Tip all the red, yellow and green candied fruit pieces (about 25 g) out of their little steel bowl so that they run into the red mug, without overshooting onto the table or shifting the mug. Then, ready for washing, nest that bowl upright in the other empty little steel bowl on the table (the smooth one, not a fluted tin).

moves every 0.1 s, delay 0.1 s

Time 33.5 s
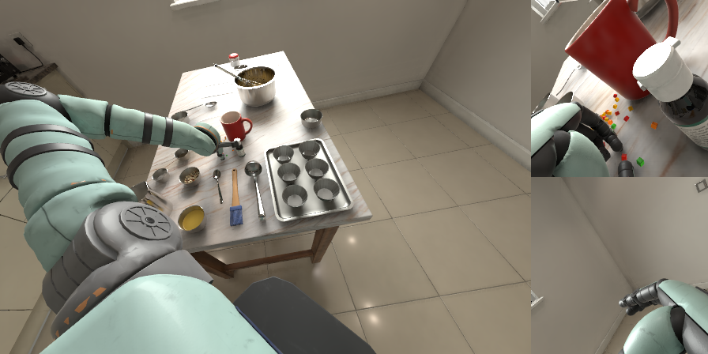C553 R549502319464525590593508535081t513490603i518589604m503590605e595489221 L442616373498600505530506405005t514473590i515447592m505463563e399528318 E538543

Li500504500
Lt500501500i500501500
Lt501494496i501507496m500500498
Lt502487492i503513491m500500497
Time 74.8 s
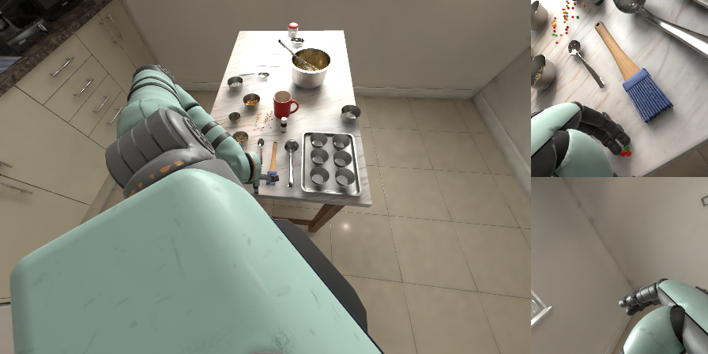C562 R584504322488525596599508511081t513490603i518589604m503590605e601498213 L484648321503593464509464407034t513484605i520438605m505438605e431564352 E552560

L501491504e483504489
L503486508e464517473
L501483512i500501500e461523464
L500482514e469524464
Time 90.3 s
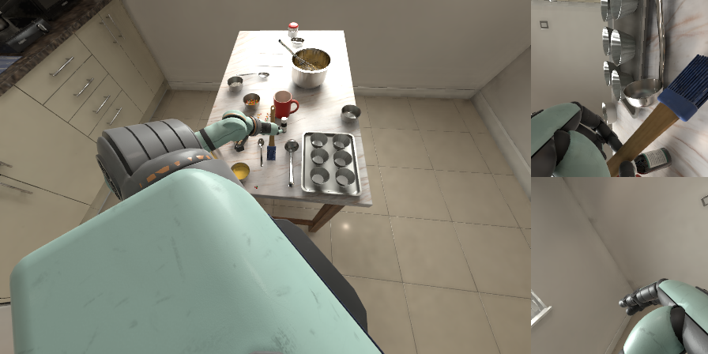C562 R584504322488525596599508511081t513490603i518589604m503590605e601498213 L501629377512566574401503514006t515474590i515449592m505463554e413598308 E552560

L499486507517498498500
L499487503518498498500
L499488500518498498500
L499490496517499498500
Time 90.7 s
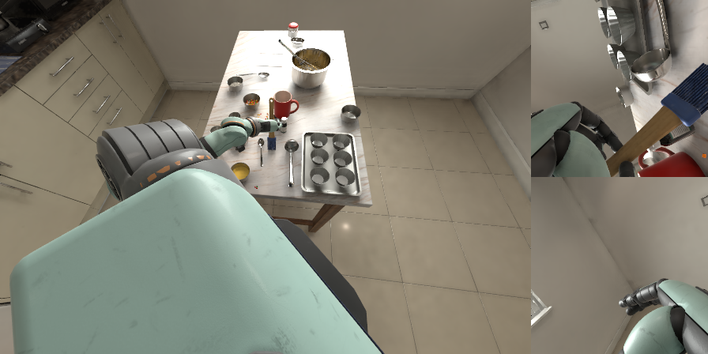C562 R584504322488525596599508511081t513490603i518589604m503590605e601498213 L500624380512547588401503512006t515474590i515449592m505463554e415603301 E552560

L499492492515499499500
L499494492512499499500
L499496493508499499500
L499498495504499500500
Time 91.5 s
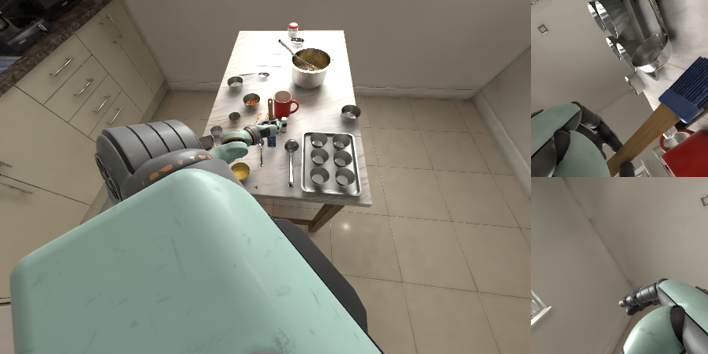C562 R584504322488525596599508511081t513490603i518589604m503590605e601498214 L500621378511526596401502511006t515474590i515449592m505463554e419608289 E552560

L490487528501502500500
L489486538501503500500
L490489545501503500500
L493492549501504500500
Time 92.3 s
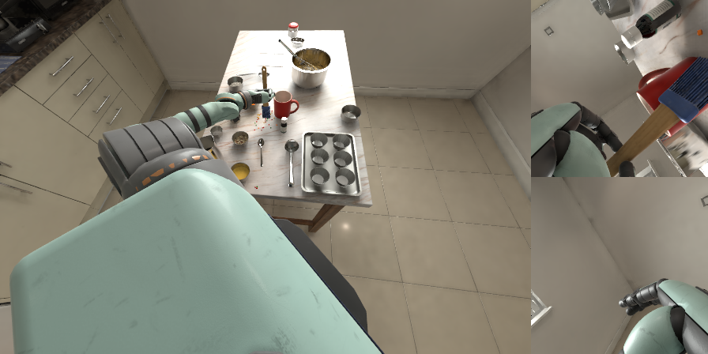C562 R584504321488525596599508511081t513490603i518589604m503590605e602498213 L495616415520523595402503520006t515474590i515449592m505463554e413586326 E552560

L507505539500502500500
L507505528500502500500
L506504517
L504502509
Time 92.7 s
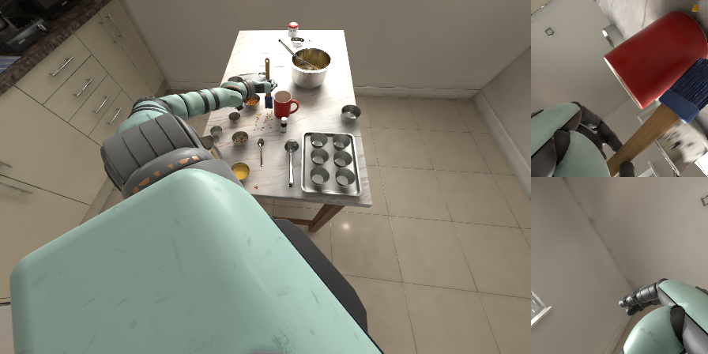C562 R584504321488525596599508511081t513490603i518589604m503590605e601498213 L498619432524522594403503524006t515474590i515449592m505463554e425578343 E552560

L502500502500500501500
hold
L500498498
hold
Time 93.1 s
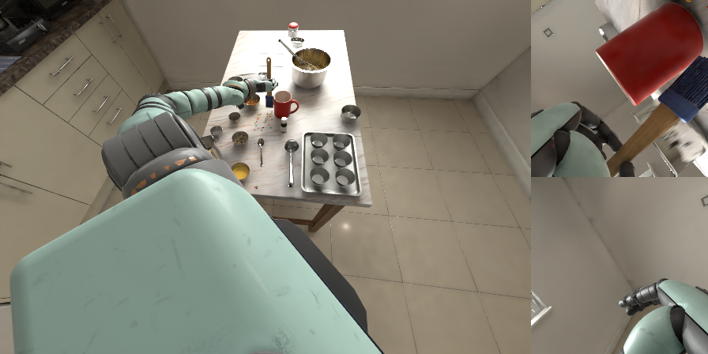C562 R584504321488525596599508511081t513490603i518589604m503590605e601498213 L499619433524523594403503524006t515474590i515449592m505463554e427577344 E552560

hold
L500500499
L500501499501500500500
L500502498
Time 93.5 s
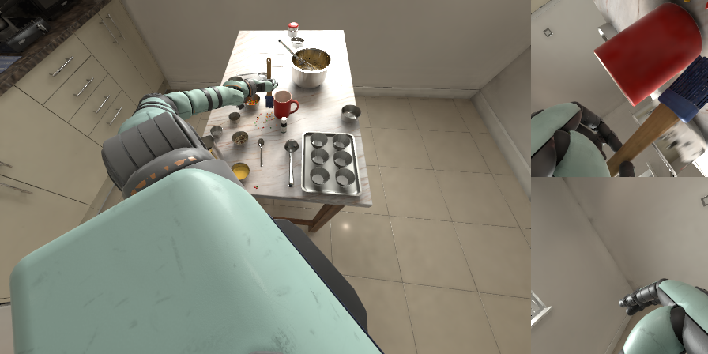C562 R584504321488525596599508511081t513490603i518589604m503590605e601498213 L499620434524522595403502524006t515474590i515449592m505463554e427578344 E552560

L500503498501500500500
L500503498
L499502498
L499500495
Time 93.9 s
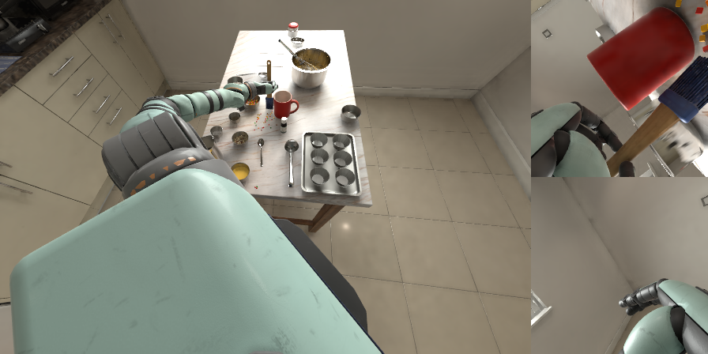C562 R584504321488525596599508511081t513490603i518589604m503590605e601498213 L499622433524521595403502524006t515474590i515449592m505463554e428580344 E552560

L498498491
L497498485
L497498480
L496498478501499500500
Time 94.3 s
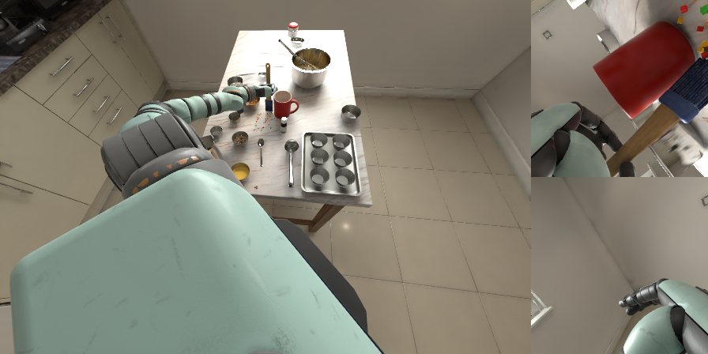C562 R584504321488525596599508511081t513490603i518589604m503590605e601498213 L498622429524522595403502524006t515474590i515449592m505463554e425581341 E552560

L495498477501498500500
L495498477500496500500
L495498477500494499500
L495498477501492499500
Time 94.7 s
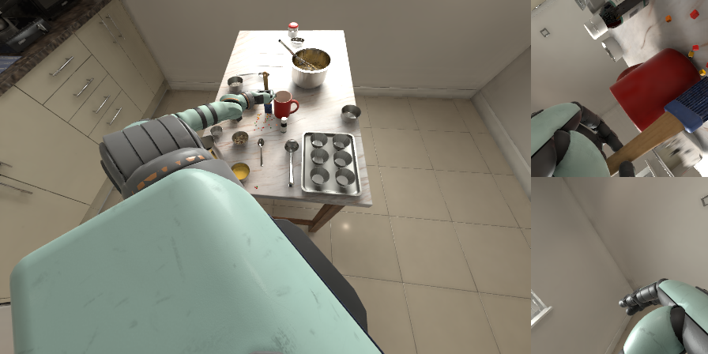C562 R584504321488525596599508511081t513490603i518589604m503590605e601498213 L496622419519522596402502519006t515474590i515449592m505463554e419586332 E552560

L495498477501489500500
L496498477501487500500
L498498477501487500500e528543452
L500498477500489500500e531535456
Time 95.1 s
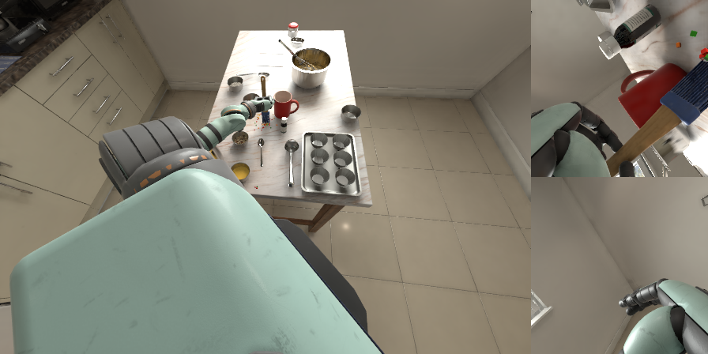C562 R584504321488525596599508511081t513490603i518589604m503590605e602498213 L493622410503521598400502502005t515474591i515449592m505463554e422603314 E552560

L501498479500491500500
L501498485501494500500
L501498490501496500500
L500498494
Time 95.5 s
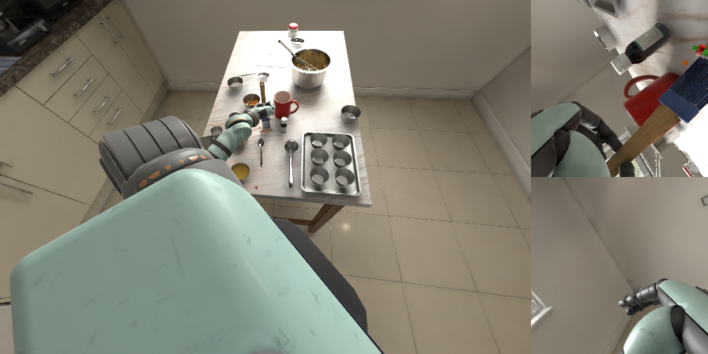C562 R584504322488525596599508511081t513490603i518589604m503590605e601498214 L493622402492521597400502491006t515474591i515449592m505463554e432614299 E552560

hold
hold
hold
hold
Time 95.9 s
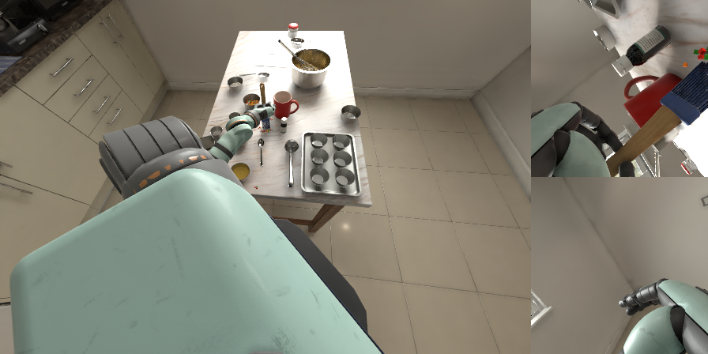C562 R584504322488525596599508511081t513490603i518589604m503590605e601498213 L493622401490521597401502490006t515474591i515449592m505463554e434615296 E552560

hold
L501498498
hold
hold
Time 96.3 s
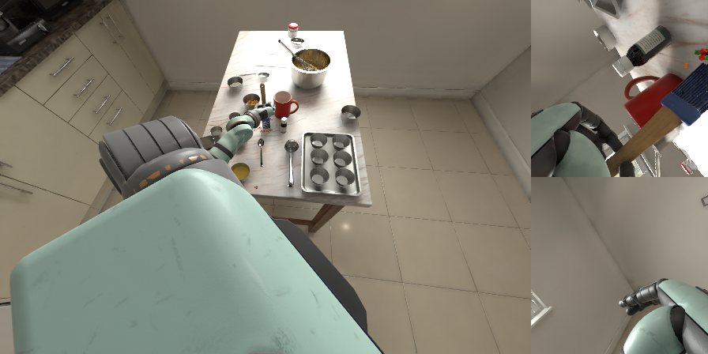C562 R584504322488525596599508511081t513490603i518589604m503590605e601498214 L493622401490521597401502490006t515474591i515449592m505463554e434616296 E552560

L500498499
hold
hold
hold
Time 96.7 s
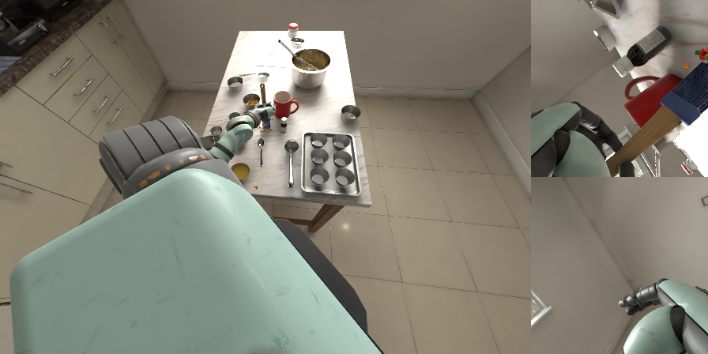C562 R584504322488525596599508511081t513490603i518589604m503590605e601498214 L493622401490521597401502490006t515474591i515449592m505463554e434616296 E552560

hold
hold
hold
hold
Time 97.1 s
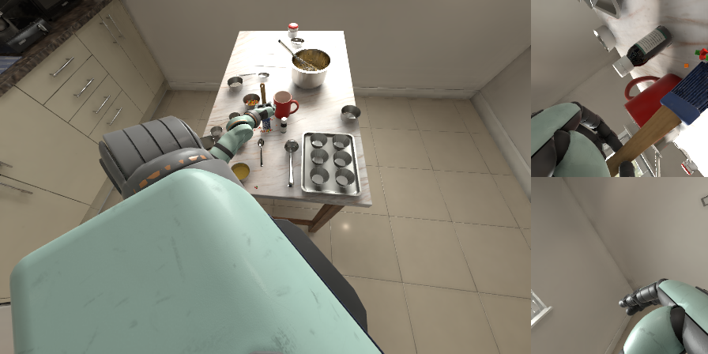C562 R584504322488525596599508511081t513490603i518589604m503590605e601498214 L493622401490521597401502490006t515474591i515449592m505463554e434616296 E552560

hold
hold
hold
hold
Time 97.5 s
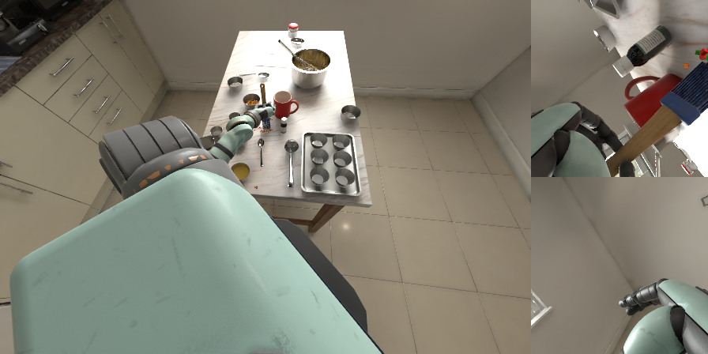C562 R584504322488525596599508511081t513490603i518589604m503590605e601498214 L493622401490521597401502490006t515474591i515449592m505463554e434616296 E552560

hold
L500498494
L501497489501501500500
L502497482502502500500
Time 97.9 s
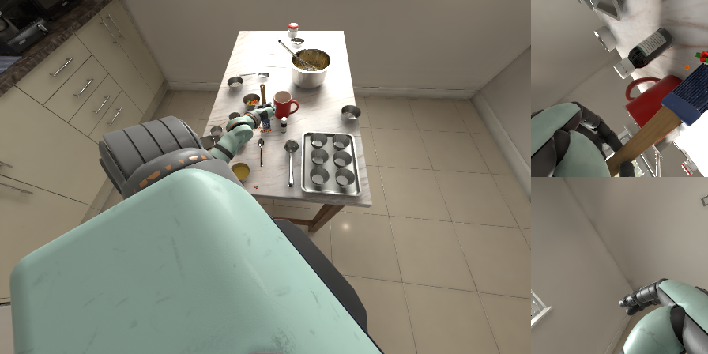C562 R584504322488525596599508511081t513490603i518589604m503590605e601498213 L493622400491521597401502490006t515474591i515449592m505463554e434616295 E552560

L503497476503502500500
L503498473502502500500
L503498472
L503498471500501499500
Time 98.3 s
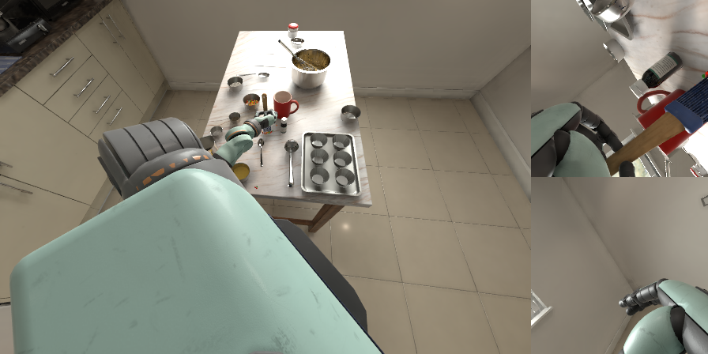C562 R584504322488525596599508511081t513490603i518589604m503590605e601498214 L495622390494518598400502493006t515474591i515449592m505463554e433616287 E552560

L503498471500502499500
L503499472500502500500
L502499472500502500500
L502498471500503500500
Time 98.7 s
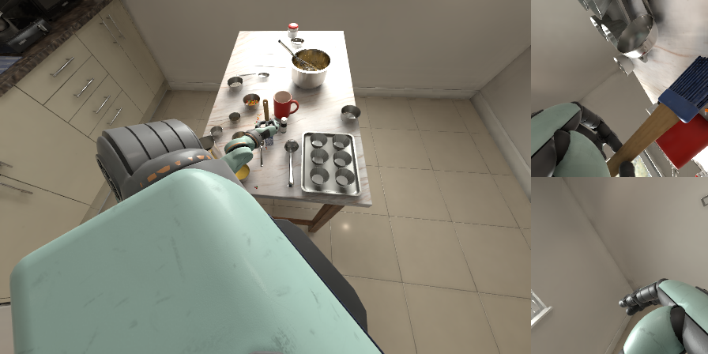C562 R584504322488525596599508511081t513490603i518589604m503590605e601498214 L496622377496518598400503495006t515474591i515449592m505463554e432615276 E552560

L502498472501504500500
L501499472501504500500
L500499472500505500500
L500498472500505500500
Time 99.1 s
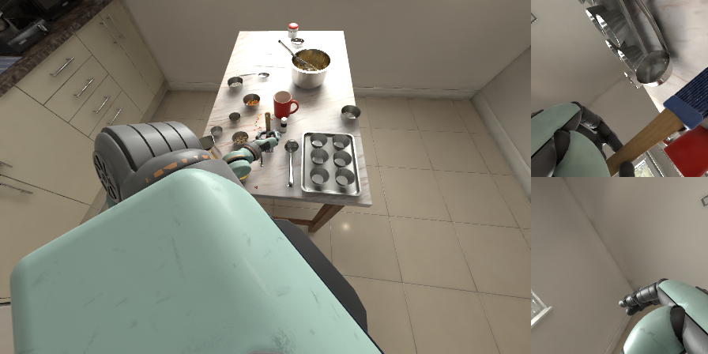C562 R584504322488525596599508511081t513490603i518589604m503590605e601498214 L497622365501518598400502501005t515474591i515449592m505463554e428611267 E552560

L500499472500504500500
L499499471500504500500
L499498471500504500500
L499498472500504500500
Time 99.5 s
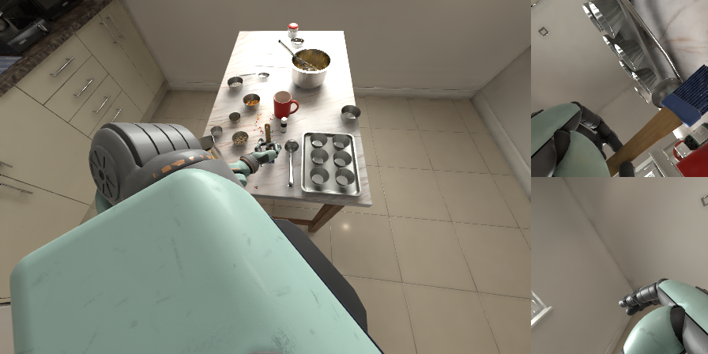C562 R584504322488525596599508511081t513490603i518589604m503590605e601498214 L497622351508518598400502508005t515474591i515449592m505463554e422603257 E552560

L498498472500504500500
L497499472500504499500
L497499473501504499500
L497499477501503500500
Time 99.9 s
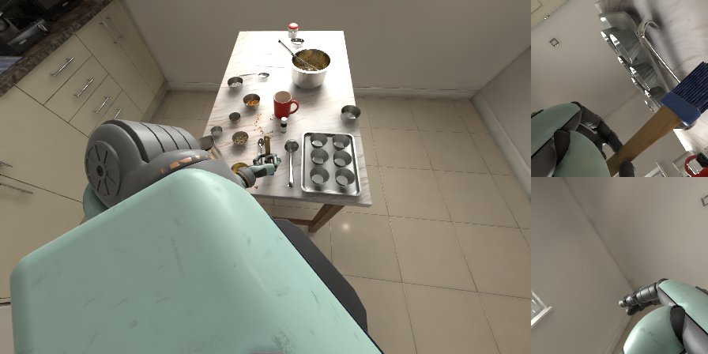C562 R584504322488525596599508511081t513490603i518589604m503590605e601498214 L497622338514518597401503513006t515474591i515449592m505463554e417595249 E552560

L498499481500502500500
L499499487
L499499492500501500500
hold
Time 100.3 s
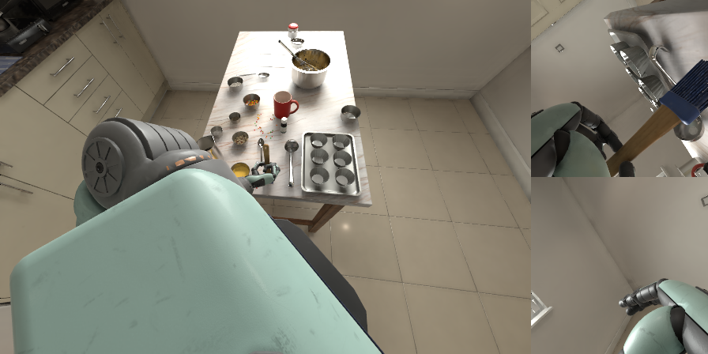C562 R584504322488525596599508511081t513490603i518589604m503590605e602498214 L496622333515518597401503515006t515474591i515449592m505463554e416592246 E552560

hold
hold
hold
hold
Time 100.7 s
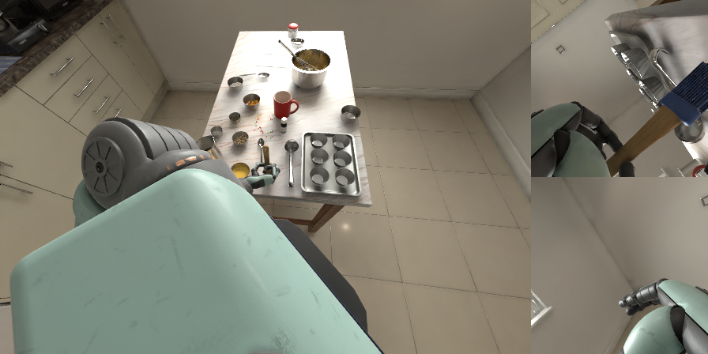C562 R584504322488525596599508511081t513490603i518589604m503590605e602498214 L496622332516518597401503516006t515474591i515449592m505463554e416591246 E552560

L499499500
hold
hold
L499494506
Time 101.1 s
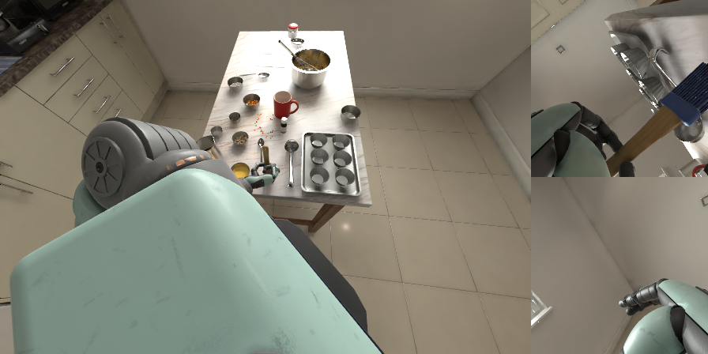C562 R584504322488525596599508511081t513490603i518589604m503590605e601498214 L496622332516518597401503516006t515474591i515449592m505463554e415591246 E552560

L499489514
L499488525
L498488536500499500500
L498489544500494500500
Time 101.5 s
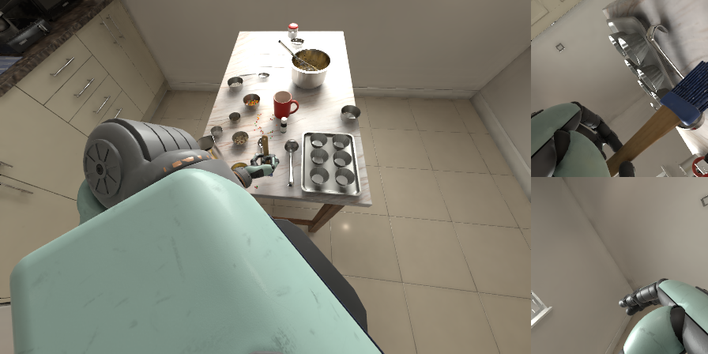C562 R584504322488525596599508511081t513490603i518589604m503590605e601498214 L495618344516518597401503515006t515474591i515449592m505463554e414596256 E552560

L498491548500489500500
L498493548500488500500e534533518
L498494548500488500500e538532520
L499496548500487500500e540529525
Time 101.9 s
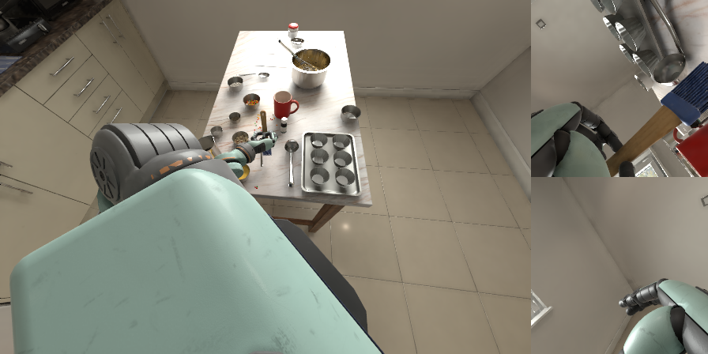C562 R584504322488525596599508511081t513490603i518589604m503590605e601498214 L494615365500518598400503499006t515474591i515449592m505463554e426609266 E552560

L500497548500487500500e541526528
L500499549500487500500e543522530
L500500549500487500500e544519531
L501500548500487500500e547515532
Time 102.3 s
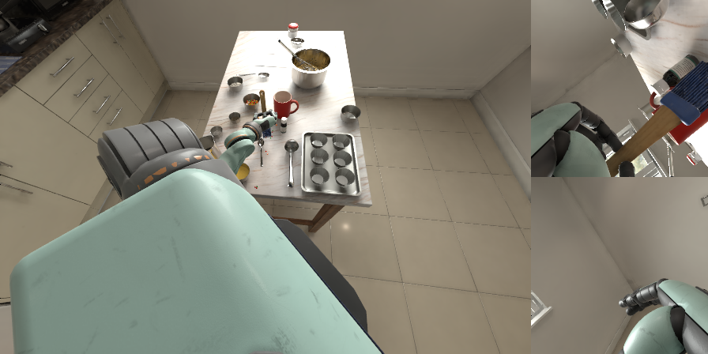C562 R584504322488525596599508511081t513490603i518589604m503590605e601498214 L494615385484518597402503483006t515474591i515449592m505463554e439617276 E552560

L502501548500487501500e550511532
L503503548500485501500e555505532
L503505546500484500500e560500530
L504508538499485500500e557496525
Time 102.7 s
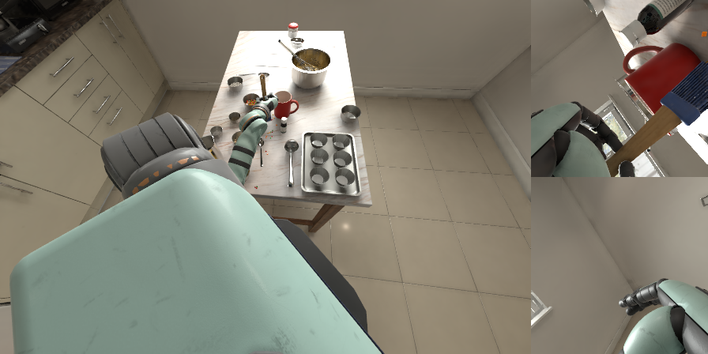C562 R584504322488525596599508511081t513490603i518589604m503590605e601498213 L494617410461517591408503460006t515474591i515449592m505463554e466622294 E552560

L505511529499487500500e546494520
L505510517500492500500e528494513
L503507507e512497506
L501505501
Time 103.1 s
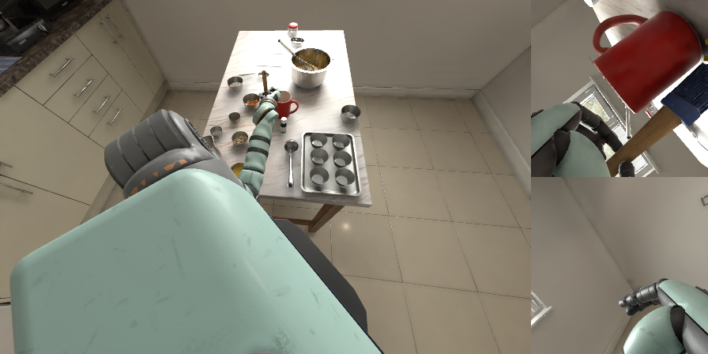C562 R584504321488525596599508511081t513490603i518589604m503590605e601498213 L495621419450518585414503449006t515474591i515449592m505463554e478620300 E552560

L500504500
hold
hold
hold
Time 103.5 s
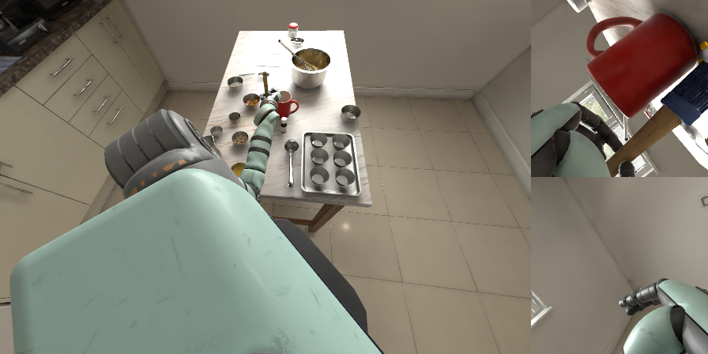C562 R584504321488525596599508511081t513490603i518589604m503590605e601498213 L495623419450518585414503449006t515474591i515449592m505463554e479620300 E552560

hold
hold
hold
hold
L499496499
